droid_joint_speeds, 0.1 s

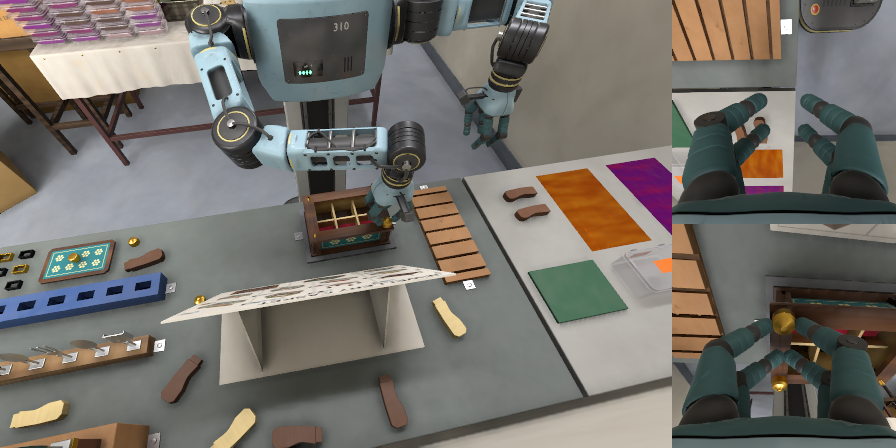R joints 74 -2 -78 74 76 -100 161, 428 80 95, -10 -2 -99, 5 -100 1, 20, tips 18 -18 131, 19 18 131, -19 7 128, -19 -7 127. L joints 97 98 -87 138 -83 97 -142, 310 341 180, 1 0 -100, -100 4 -1, 32, tips 19 24 131, 19 -25 132, -19 -23 131, -19 24 131. Torso joints 670. Base. Camera 840 -119 691, -56 11 -82, 20 98 -1

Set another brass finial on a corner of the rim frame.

[0.01, -0.01, -0.03, 0.03, -0.05, -0.01, 0.12, 0.95, 0.000, -0.040, 0.020, 0.000, 0.070, 0.030, 0.000, 0.000, 0.000, 0.000, 0.000, 0.000, 0.00, 0.00, 0.00, 0.00, 0.00, 0.00, 0.00, 0.71, 0.000, 0.000, 0.000, 0.000, 0.000, 0.000, 0.000, 0.000, 0.000, 0.000, 0.000, 0.000, 0.000, 0.000, 0.000, 0.00]
